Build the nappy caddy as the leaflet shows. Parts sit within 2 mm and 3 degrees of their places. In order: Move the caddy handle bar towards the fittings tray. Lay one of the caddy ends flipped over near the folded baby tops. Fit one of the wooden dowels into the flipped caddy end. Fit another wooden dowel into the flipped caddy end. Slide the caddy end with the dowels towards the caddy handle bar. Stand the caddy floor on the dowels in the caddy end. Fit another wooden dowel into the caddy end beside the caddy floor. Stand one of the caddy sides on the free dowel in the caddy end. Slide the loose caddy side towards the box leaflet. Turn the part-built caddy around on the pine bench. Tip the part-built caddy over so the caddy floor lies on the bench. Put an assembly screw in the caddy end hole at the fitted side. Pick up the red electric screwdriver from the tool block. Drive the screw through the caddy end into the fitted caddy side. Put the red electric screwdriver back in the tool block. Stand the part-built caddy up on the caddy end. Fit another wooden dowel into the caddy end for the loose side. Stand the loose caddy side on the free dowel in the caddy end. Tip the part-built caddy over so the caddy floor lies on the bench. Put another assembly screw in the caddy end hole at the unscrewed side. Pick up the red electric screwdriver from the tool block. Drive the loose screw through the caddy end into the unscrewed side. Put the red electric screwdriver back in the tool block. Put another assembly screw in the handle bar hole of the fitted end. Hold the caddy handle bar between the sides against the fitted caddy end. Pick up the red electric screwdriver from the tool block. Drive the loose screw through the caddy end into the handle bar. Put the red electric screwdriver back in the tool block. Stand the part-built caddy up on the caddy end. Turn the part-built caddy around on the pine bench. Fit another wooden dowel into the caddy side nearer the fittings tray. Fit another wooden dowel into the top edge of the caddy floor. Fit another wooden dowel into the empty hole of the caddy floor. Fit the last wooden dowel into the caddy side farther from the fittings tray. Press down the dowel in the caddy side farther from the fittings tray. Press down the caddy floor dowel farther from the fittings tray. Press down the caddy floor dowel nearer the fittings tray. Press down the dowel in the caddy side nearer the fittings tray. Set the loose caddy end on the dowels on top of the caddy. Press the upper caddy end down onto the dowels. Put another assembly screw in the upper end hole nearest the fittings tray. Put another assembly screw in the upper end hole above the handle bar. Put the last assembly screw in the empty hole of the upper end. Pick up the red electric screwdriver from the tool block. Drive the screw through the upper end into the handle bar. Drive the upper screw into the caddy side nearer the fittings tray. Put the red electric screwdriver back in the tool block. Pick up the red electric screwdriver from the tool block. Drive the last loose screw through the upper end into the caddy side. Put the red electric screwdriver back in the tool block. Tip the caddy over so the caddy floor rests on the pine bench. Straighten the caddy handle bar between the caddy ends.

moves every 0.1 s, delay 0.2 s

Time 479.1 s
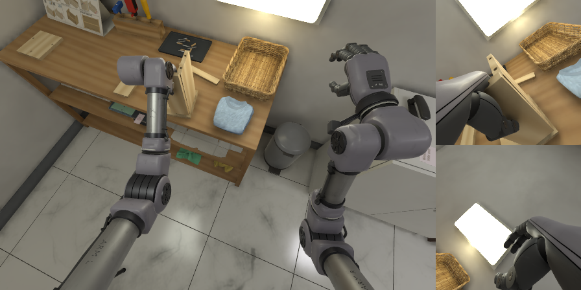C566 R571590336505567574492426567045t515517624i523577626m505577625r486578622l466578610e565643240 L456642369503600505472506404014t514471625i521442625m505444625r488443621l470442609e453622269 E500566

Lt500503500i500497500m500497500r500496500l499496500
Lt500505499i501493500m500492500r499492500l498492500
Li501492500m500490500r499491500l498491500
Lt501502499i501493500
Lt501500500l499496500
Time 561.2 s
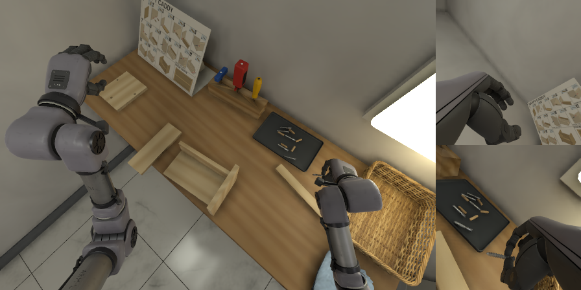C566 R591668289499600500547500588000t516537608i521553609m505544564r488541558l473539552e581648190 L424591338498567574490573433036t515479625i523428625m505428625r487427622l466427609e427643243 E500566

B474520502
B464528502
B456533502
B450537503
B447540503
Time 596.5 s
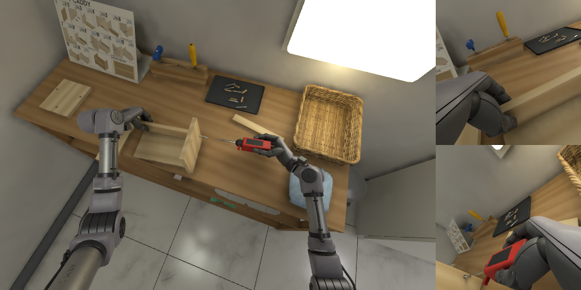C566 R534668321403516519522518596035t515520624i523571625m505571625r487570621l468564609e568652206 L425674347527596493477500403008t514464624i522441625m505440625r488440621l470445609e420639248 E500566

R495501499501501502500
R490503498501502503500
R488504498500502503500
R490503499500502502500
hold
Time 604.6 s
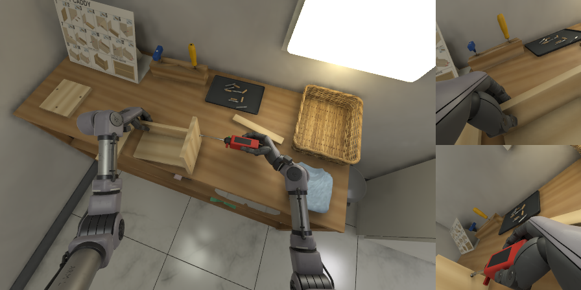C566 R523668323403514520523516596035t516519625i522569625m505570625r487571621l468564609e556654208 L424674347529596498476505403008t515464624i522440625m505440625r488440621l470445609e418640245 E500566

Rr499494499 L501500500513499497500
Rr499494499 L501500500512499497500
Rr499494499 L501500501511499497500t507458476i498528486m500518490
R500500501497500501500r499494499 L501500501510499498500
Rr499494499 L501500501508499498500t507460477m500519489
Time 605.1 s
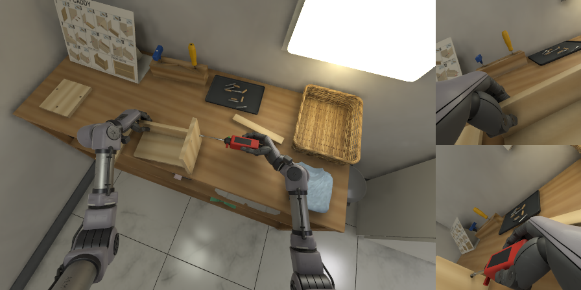C566 R523668323403514520522516596035t515519625i522569625m505570625r487571622l468564609e557654208 L424674347533593517477525406009t516462624i522439626m505439626r488439622l470445609e414643236 E500566

Rr499494499
Rr499494499 L500499501
Rr499494499
Rr499493499
Rr499493498
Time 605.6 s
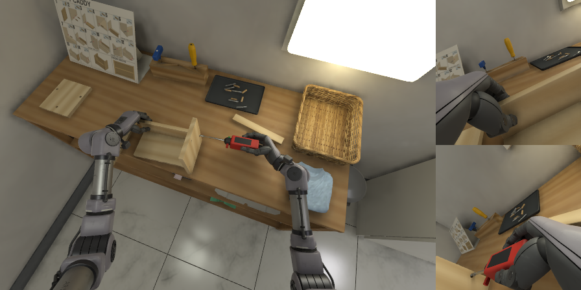C566 R523668323403514520522517596035t515519625i522569625m505570625r487571622l468564609e557654208 L424674347535591523478532408009t516462624i522438626m505439626r488439622l470445609e413644234 E500566

R498499501r499493498
R497499501r499493498
R496499501r499494499 Lt506460478i498530485m500520488r501511495
R496500502r499494499
R495500502r499494499
R494500502r499494499
Rr499494499
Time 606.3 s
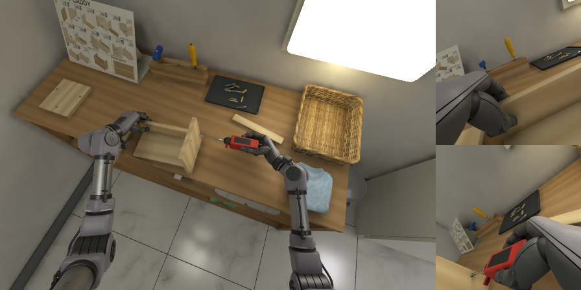C566 R523668324403514520522517596035t515519625i522569625m505570625r487571622l468564609e556654208 L424674347535591523478532408009t516462624i522438626m505439626r488439622l470445609e413644234 E500566

Rr499494499
R495499501r499494499
Rr499494499
Rr499494499
Rr499494499
R494500501r499494499
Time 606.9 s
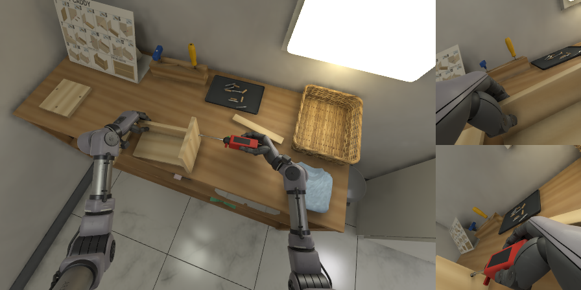C566 R522668324403514520523517596035t515519625i522569625m505570625r487571622l468564609e555654208 L424674347535591524478532408009t515462624i522438626m505439626r488439622l470445609e413644234 E500566

Rr499494499
Rr499494499
Rr499494499
R494499502r499494499
Ri498474491r499494499
Rr499494499
R494500501r499494499
Rr499494499
R493500501r499494499
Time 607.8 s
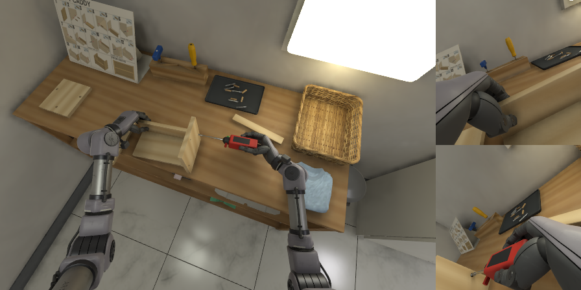C566 R522668324403514520523517596035t515519625i522569625m505570625r487571622l468564609e555654209 L423674347535591524478532408009t515462624i522438626m505439626r488439622l470445609e413644234 E500566

Rr499494499
Rr499494499
Rr499494499
Rr499493498
R494500501r499493498
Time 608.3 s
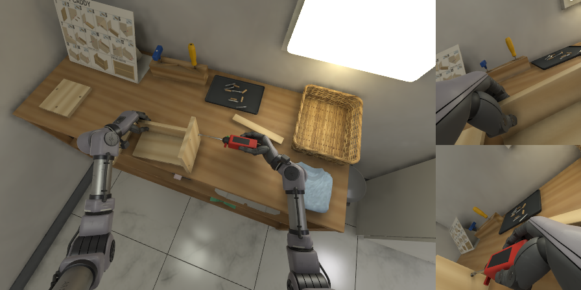C566 R521668324403514521523517596035t515519625i522569625m505570625r487571622l468564609e554654209 L423674347534591523478532408009t515462624i522438626m505439626r488439622l470445609e413644234 E500566

R494500501r499493498
Rr499494499
Rr499494499
Rt514550476r499494499
Rr499493499
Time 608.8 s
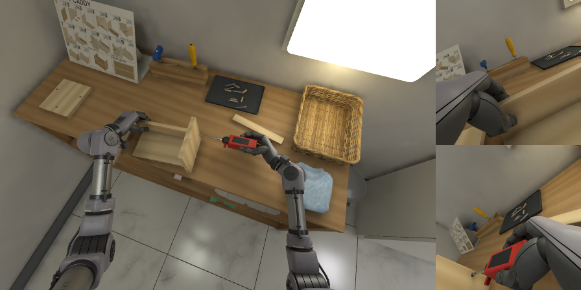C566 R521668324403514521523516596035t513519624i522569625m505571625r487572622l468564609e554654209 L423674347534591523478532408009t515462624i522438626m505439626r488439622l470445609e413644234 E500566

Rr499493499
Rt515550476r499493499
Rr499493498
Ri498475491r499493498
Rt521552476i498478492r499492498
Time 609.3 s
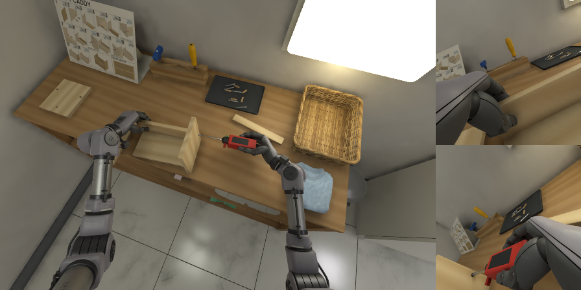C566 R521668324403514521523515596035t508519624i522567625m505571625r487573622l468564609e554654209 L424674347535591523478532408009t515462624i522438626m505439626r488439622l470445609e413644234 E500566

R495501500496499501500r499492498
R494501500r499492498 L504499500503499499500
R493501501r498492498
Rr498493499 Lt505460477m500521487r501510495
R492501501r498493499
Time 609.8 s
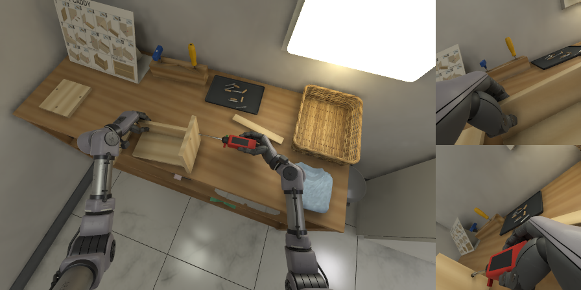C566 R520668325403514522524515596035t508519624i522567625m505571625r487574622l468564609e553654209 L424674347534591523479532408009t515462624i522438626m505439626r488439622l470445609e413644234 E500566

Rt522552475r498493499
Rr498493499
Rr498493499
R492501500r498493499
Rm499482494r498493498
R492501501t512550478i498476491m500484495
R492501501
hold
R492500500
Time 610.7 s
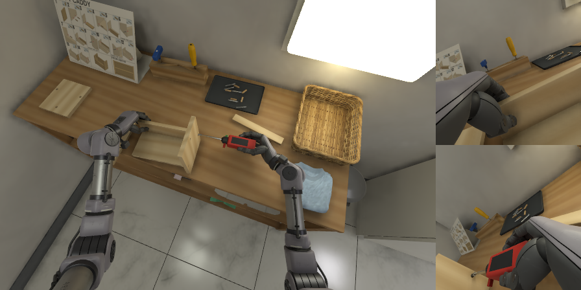C566 R520668325403514521523515596034t503520623i522566625m505572625r487575621l468564609e552654209 L423674347534591524479532408009t514462624i522438626m505439626r488439622l470445609e413644234 E500566

R492500501t518549479m500483495r500493499
Rt517549479r500494499
R492500501
L505500500
Lt507459477i498529485r501509496
hold
R492501500
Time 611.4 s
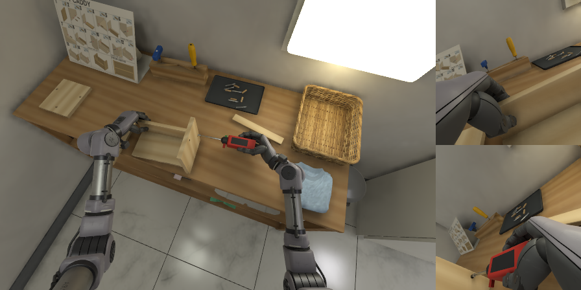C566 R520668325403514521524517596034t502520623i522566625m505572625r487576621l468564609e552654209 L423674347534591524479533408009t514462624i522438626m505439626r488438622l470445609e413644234 E500566

hold
R492500501
R492500501
hold
hold
hold
hold
hold
hold
hold
hold
hold
hold
hold
hold
Lt508459477
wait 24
R491500501
hold
R492500500 Lt508455472i498527487m500516492r501507498
R492500500
hold
R491500501
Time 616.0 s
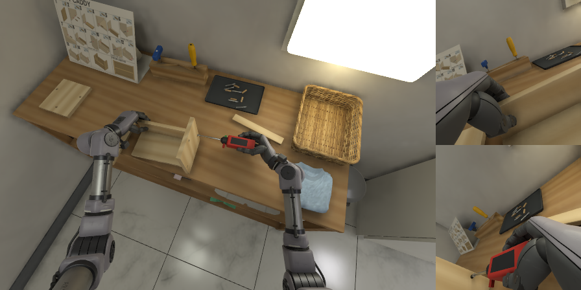C566 R519668325403514521524517596034t502520623i522566624m505572625r487576621l468564609e551654209 L423674347534591524479533408009t514462623i522437626m505438627r488437622l470445609e413644234 E500566

Lt509457473r501509497
hold
hold
hold
hold
R491500501
hold
hold
hold
hold
hold
hold
hold
hold
hold
hold
hold
R491500501
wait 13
R491500501
hold
hold
hold
hold
R490500501
hold
R491500501
hold
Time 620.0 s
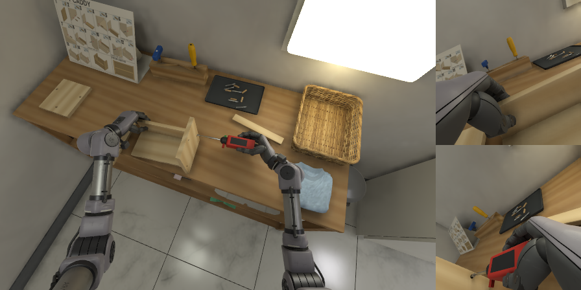C566 R519668325403515521524517596034t502520623i522566624m505572625r487576621l468564609e551654209 L423674347534591525480533408009t513462623i522437626m505438627r488437622l470445609e413644234 E500566

hold
R490500501
hold
hold
R491500501
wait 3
R490500501
hold
hold
R491500501
hold
hold
R490500501
hold
hold
R491500501
hold
hold
R490500501
hold
hold
R491500501
hold
hold
R490500501
hold
hold
R491500501
hold
hold
R495500500
R499500500
R502500499
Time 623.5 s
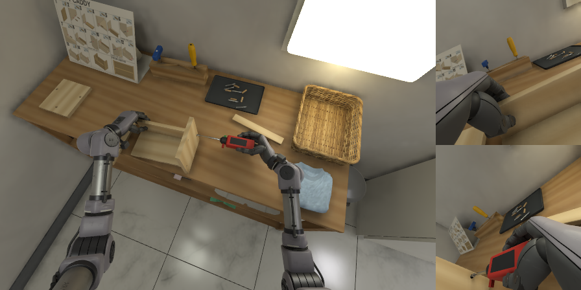C566 R519668325403514521524517596034t502520623i522566624m505572625r487576621l468564609e551654209 L423674347534591525480533408009t513462623i522437626m505438627r488437623l470445609e413644234 E500566

R503500498
R503500498
hold
hold
hold
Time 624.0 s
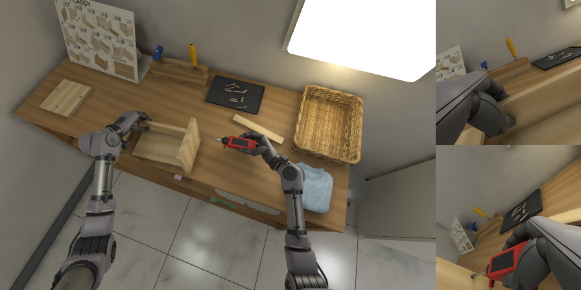C566 R520668324403514521523517596034t503520623i522566625m505572625r487576621l468564609e553654208 L424674347535591525479533408009t513461623i522437626m505438627r488437623l470445609e414644234 E500566

R498501500
hold
R497500501
R496500501
R495500501
R494500501
hold
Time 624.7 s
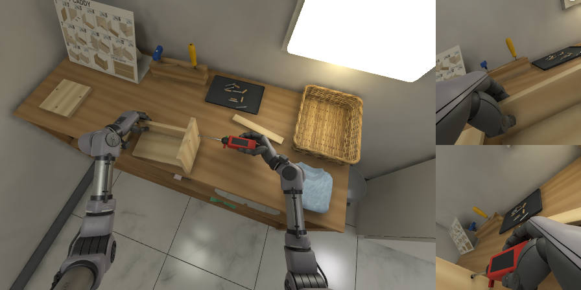C566 R520668324403514521523518596034t503520623i522566625m505572625r487576621l468564609e553654209 L424674347534591525479533408009t513462623i522437626m505438627r488437623l470445609e413644234 E500566

Rt515549479
R494500501
hold
hold
R494500501
hold
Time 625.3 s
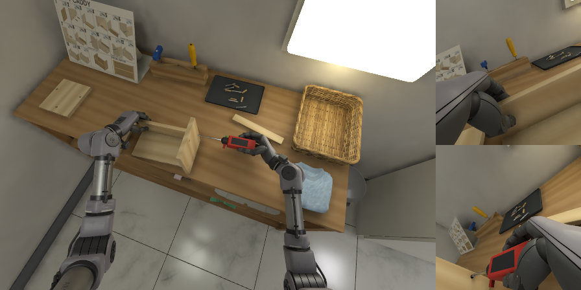C566 R520668324403514521524518596034t501520623i522566624m505572625r487577621l468564609e552654209 L424674347534591525479533408009t513462623i522437626m505438627r488437623l470445609e413644234 E500566

hold
hold
R493500501 Lt508457473
Rt520548480
hold
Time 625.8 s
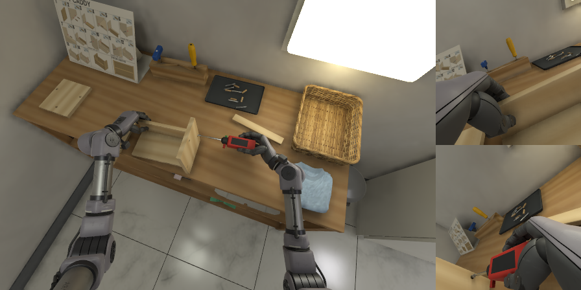C566 R520668325403514522524517596033t499520622i522565624m505572625r487577621l468564609e552654209 L424674347534591525479533408009t513462623i522437626m505438627r488437623l470445609e413644234 E500566

hold
R493501500
Rt521549479i498479492
hold
R493501501
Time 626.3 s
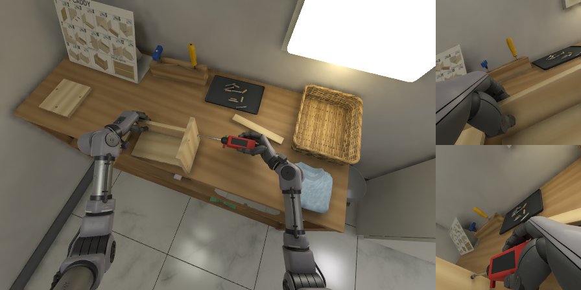C566 R519668325403514522524517596033t499520622i522565624m505572625r487577621l468564609e551654209 L423674347534591525480533408009t512461623i522437626m505438627r488437623l470445609e413644234 E500566

hold
hold
R492500501
hold
Rt518549479i498478491
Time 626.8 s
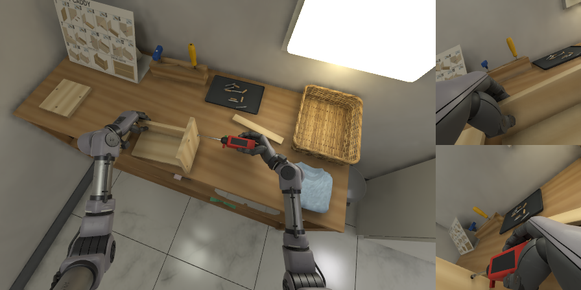C566 R519668325403514521524517596034t501520623i522565624m505572625r487577621l468564609e551654209 L423674347534591525480533408009t512461623i522437626m505438627r488437623l470445609e413644234 E500566

hold
hold
hold
hold
R492501501
R491501501
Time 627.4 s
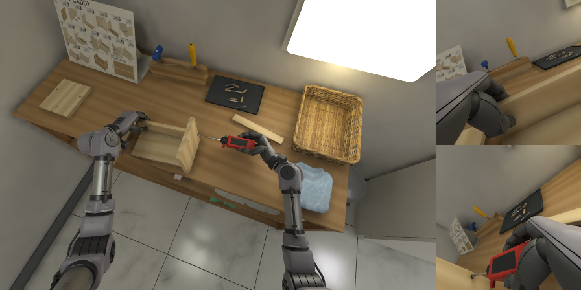C566 R519668325403514522524517596033t499520622i522565624m505572625r487577621l468564609e551654209 L423674347534591525480533408009t512461623i522437626m505438627r488437623l470445609e413644234 E500566

hold
R490500501
hold
hold
hold
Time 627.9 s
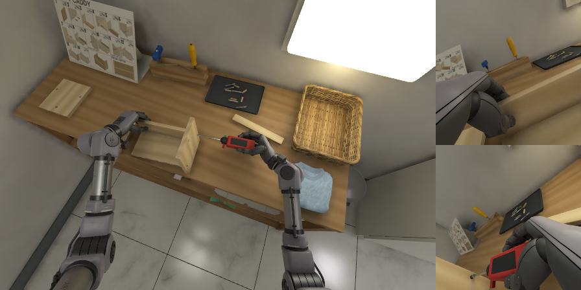C566 R519668325404515522524517596033t498520622i522565624m505572625r487577621l468564609e551654209 L423674347534591525480533408009t512461623i522437626m505438627r488437623l470445609e413644234 E500566

R490500501
hold
hold
R490501501
hold
hold
R490500501
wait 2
